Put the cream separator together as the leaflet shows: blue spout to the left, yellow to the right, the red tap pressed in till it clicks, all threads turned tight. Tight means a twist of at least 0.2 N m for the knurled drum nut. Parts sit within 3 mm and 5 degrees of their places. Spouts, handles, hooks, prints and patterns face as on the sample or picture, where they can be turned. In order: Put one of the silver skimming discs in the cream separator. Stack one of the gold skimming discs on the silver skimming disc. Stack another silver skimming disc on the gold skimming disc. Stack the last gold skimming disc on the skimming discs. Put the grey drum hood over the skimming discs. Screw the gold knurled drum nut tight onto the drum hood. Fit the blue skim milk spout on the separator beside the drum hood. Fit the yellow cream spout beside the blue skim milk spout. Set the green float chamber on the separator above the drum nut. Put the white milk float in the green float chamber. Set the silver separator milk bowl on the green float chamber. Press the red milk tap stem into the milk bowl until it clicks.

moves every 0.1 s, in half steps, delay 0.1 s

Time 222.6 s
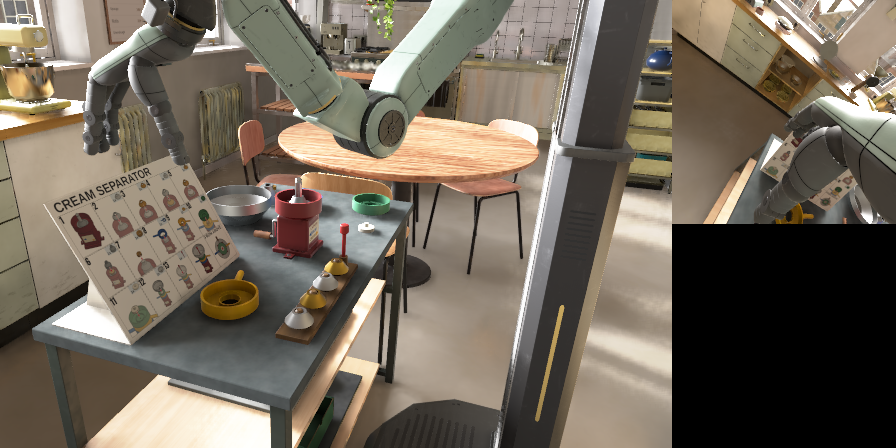C522 R434542422500600500406500533115t519487648i527625649m505626650r484626645e515539459

hold
E508490
E525467
E544442
E553431
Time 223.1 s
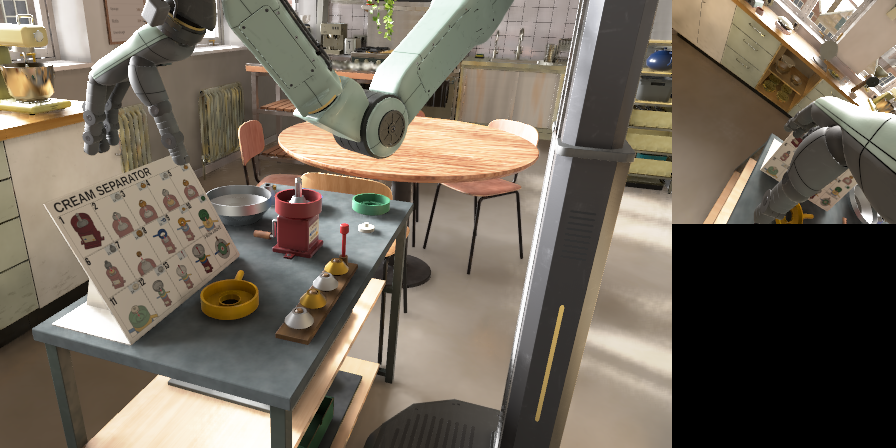C522 R434542422500600500406500533115t519487648i527625649m505626650r484626645e515539459

E545442
hold
hold
hold
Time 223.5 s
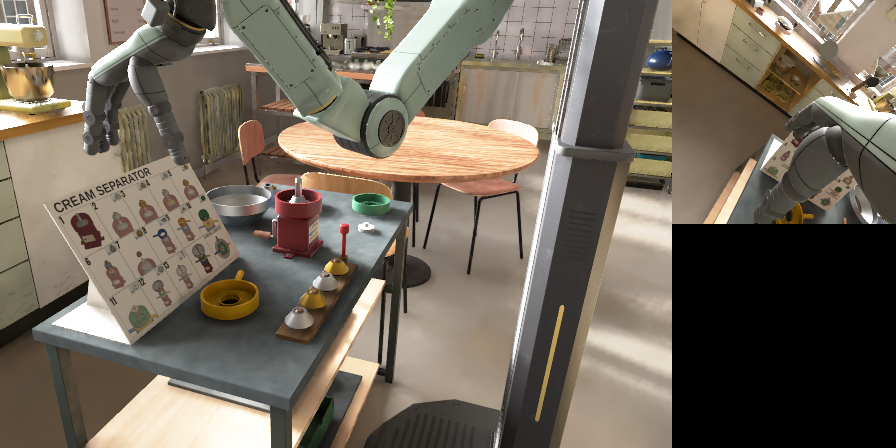C522 R434542422500600500406500533115t519487648i527625649m505626650r484626645e515539459

hold
hold
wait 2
B497500502
B490500509
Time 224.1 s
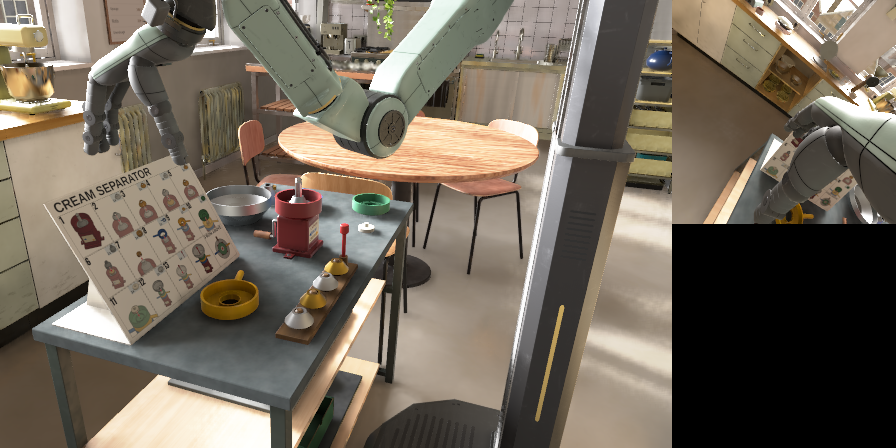C522 R434542422500600500406500533115t519487648i527625649m505626650r484626645e515539459

B479500520
B468499530
R511496494 B459499538
B452498544
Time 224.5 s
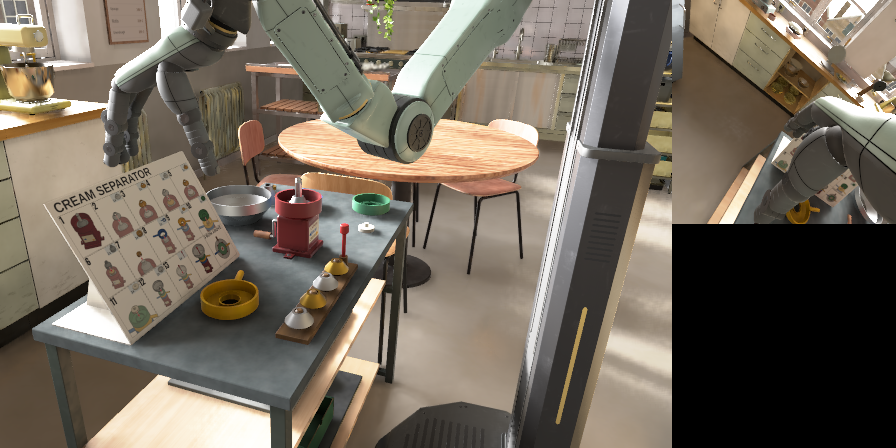C522 R454543404500600500403501525115t519487648i527625649m505626650r484626645e531539449

R504498499 B447498549
B444497551
B443497551
B444497549
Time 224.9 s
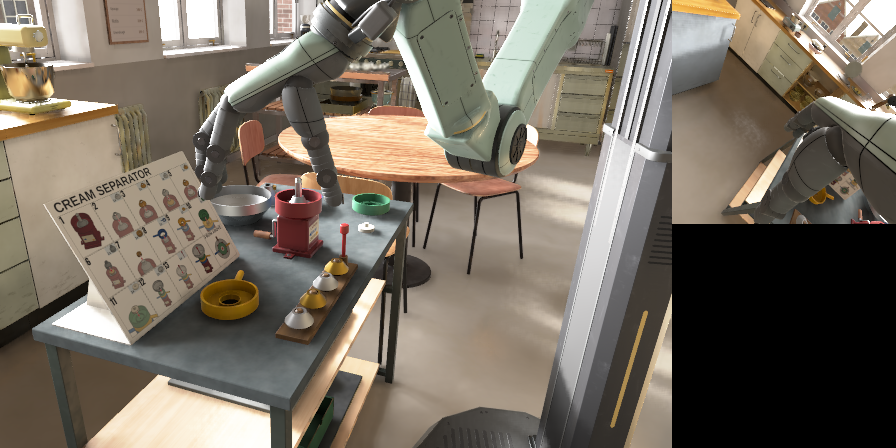C522 R495543377500600500400500509115t519487648i527625649m505626650r484626645e564539433

B449498545
B455498540
B463499533
B473499524
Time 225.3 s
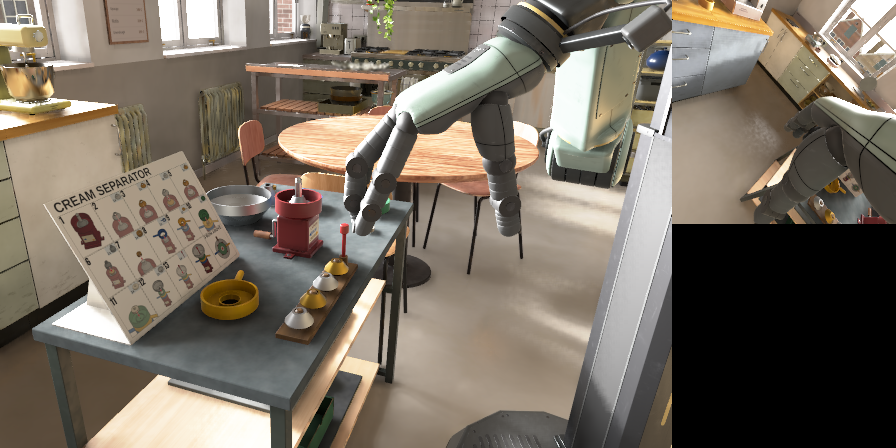C522 R532542361500600500400500497115t519487648i527625649m505626650r484626645e593539425

R494502502 B483499515
R492502504
B499500501
hold
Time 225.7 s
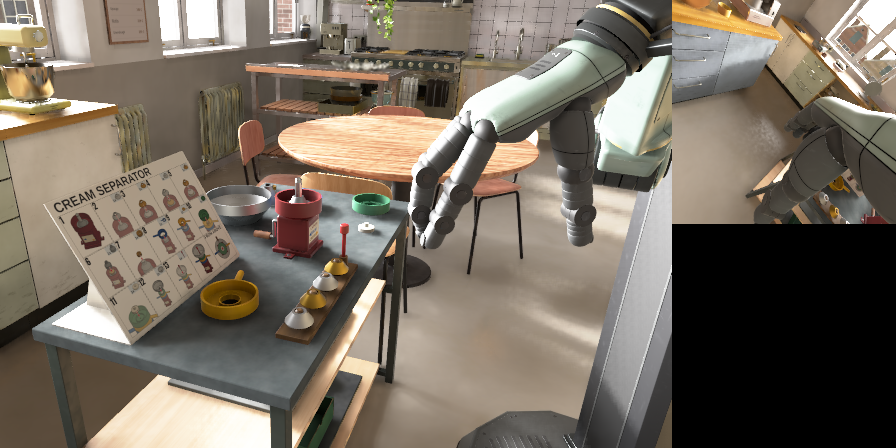C522 R539542358500600500400500494115t519487648i527625649m505626650r484626645e599539424

R498500500 B498500503
B496500504
B495500505
B495500505
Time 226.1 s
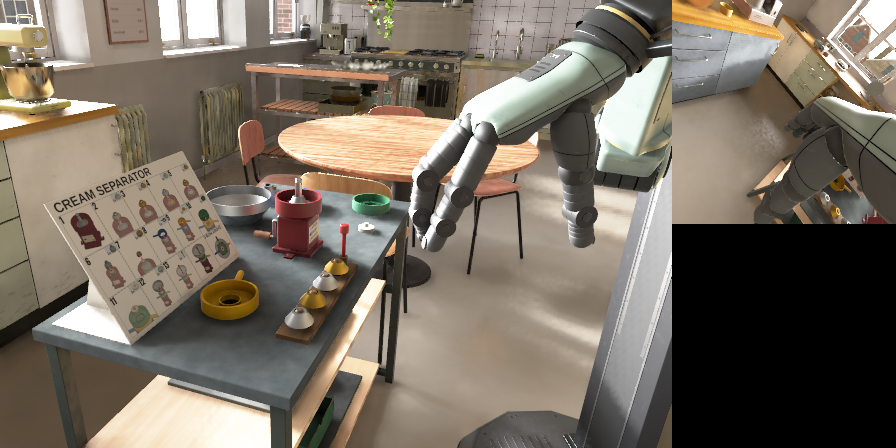C522 R542542357500600500400500493115t519487648i527625649m505626650r484626645e601539424

B494500505
B494500506
B493500507
B492500507
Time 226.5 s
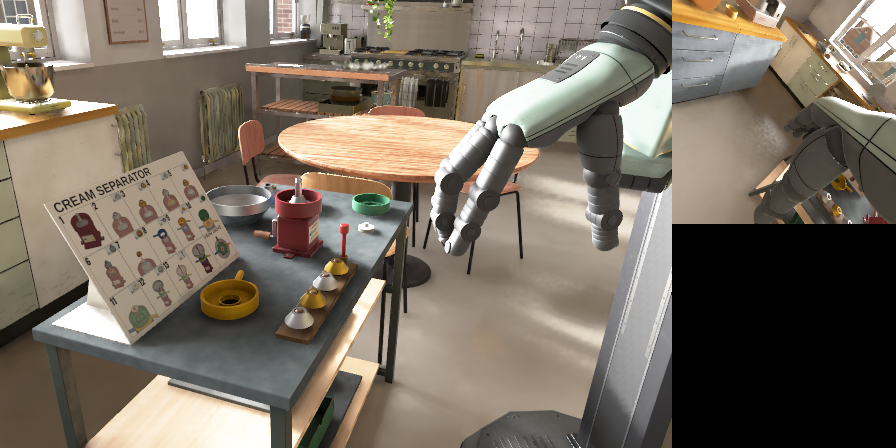C522 R546543356500600500400500492115t519487648i527625649m505626650r484626645e604539423

B491500507
B491500508
B491500509
B490500509
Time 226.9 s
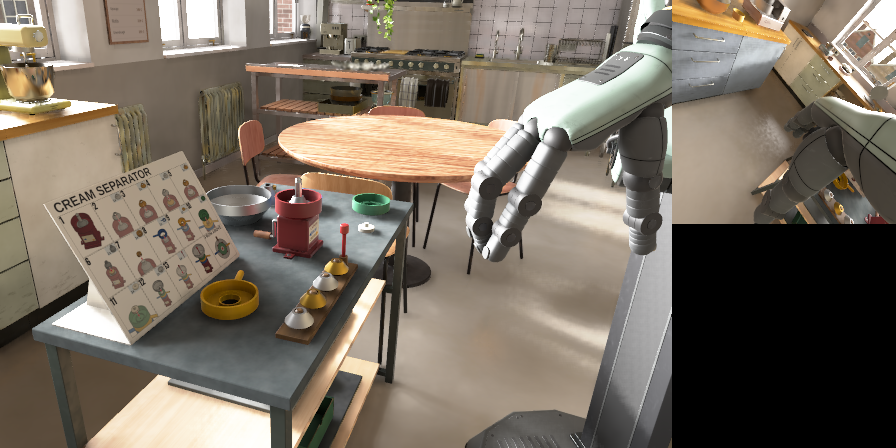C522 R554542353500600500401500489115t519487648i527625649m505626650r484626645e611539422

B490500509
B490500509
B489500510
B489500510
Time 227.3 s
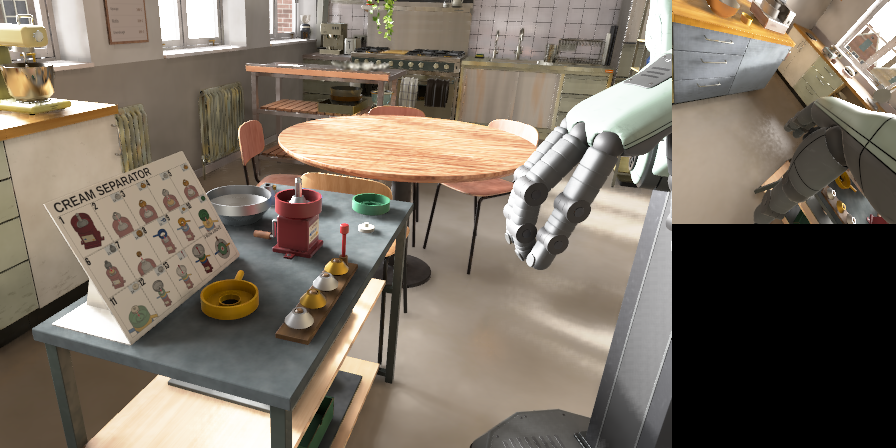C522 R562542351500600500401500487115t519487648i527625649m505626650r484626645e616539421

B489500510
B490500510
B490500509
B490500509
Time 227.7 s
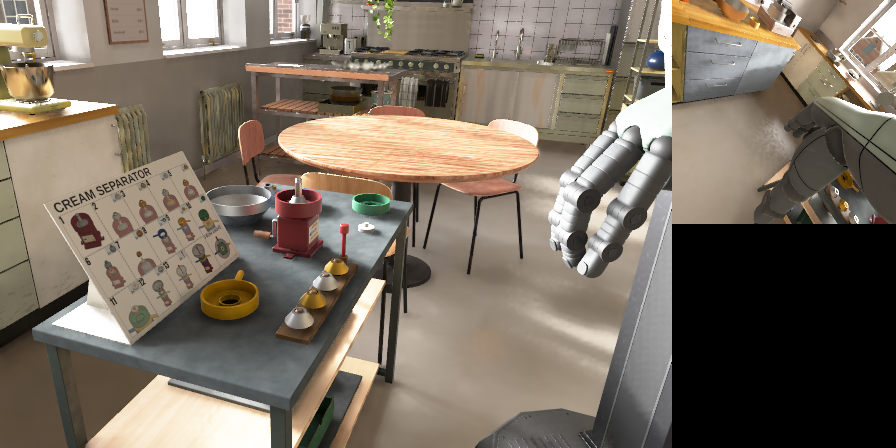C522 R572542348500600500401500483115t519487648i527625649m505626650r484626645e624539420

B490500509
B491500509
B491500508
B491500507
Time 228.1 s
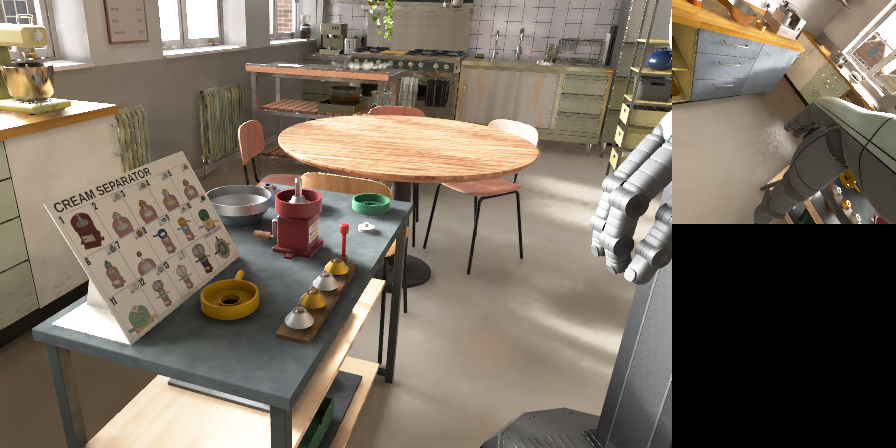C522 R580542347500600500402500481115t519487648i527625649m505626650r484626645e631539420

B492500507
B493500507
B494500506
B495500505
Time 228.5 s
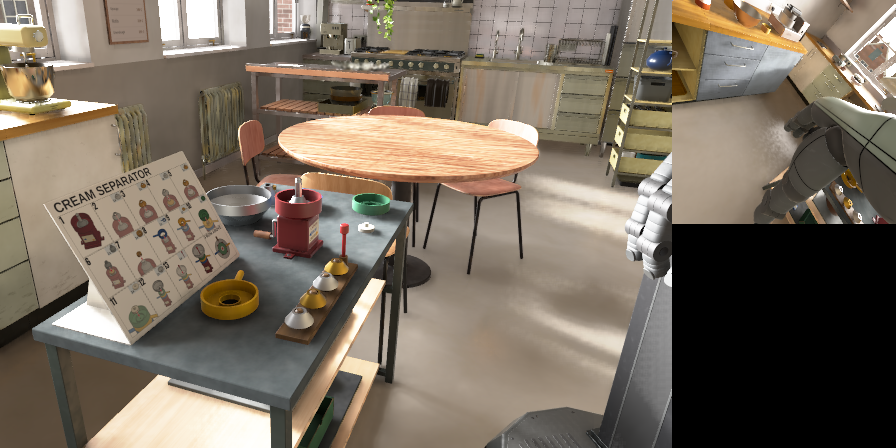C522 R586542345500600500402500479115t519487648i527625649m505626650r484626645e634539420

B496500504
B496500503
B497500503
B498500502
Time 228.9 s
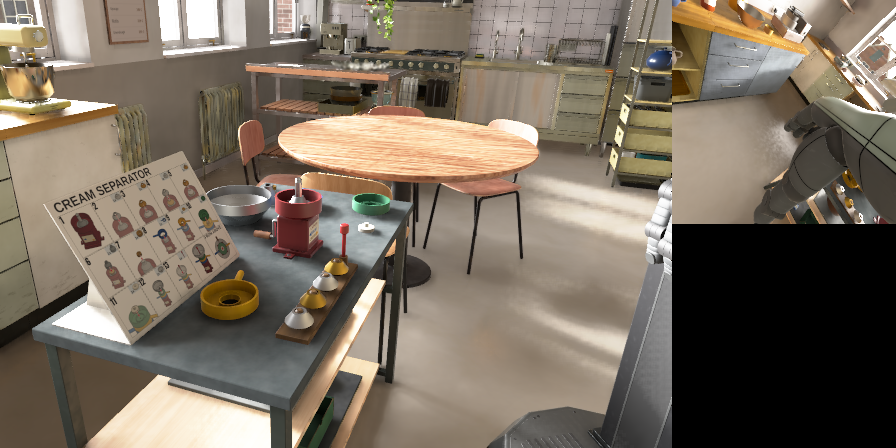C522 R590542345500600500403500478115t519487648i527625649m505626650r484626645e638539420

hold
hold
hold
hold
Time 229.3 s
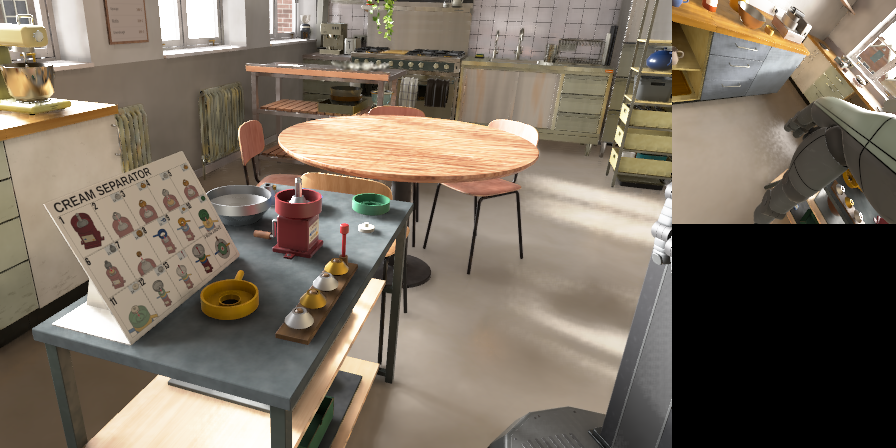C522 R590542345500600500403500477115t519487648i527625649m505626650r484626645e638539420

hold
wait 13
B500500499
B500500496
B501500491
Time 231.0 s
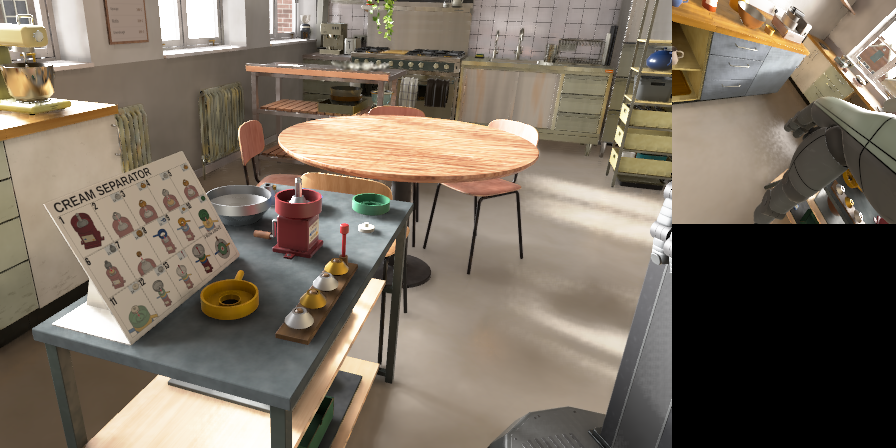C522 R590542345500600500403500478115t519487648i527625649m505626650r484626645e638539420

B501500485
B501500481
B502500477
R500500502 B502500472
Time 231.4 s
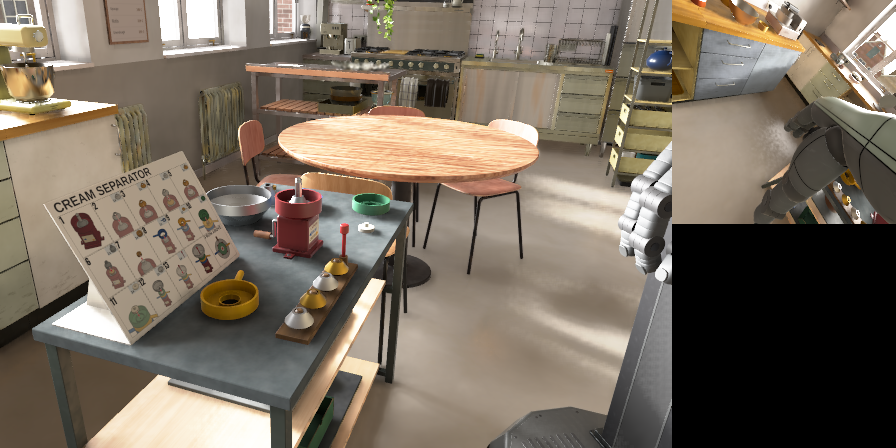C522 R583542348500600500402500481115t519487648i527625649m505626650r484626645e635539421

R498500502 B502500468
B503500464
B504500460
B503500456
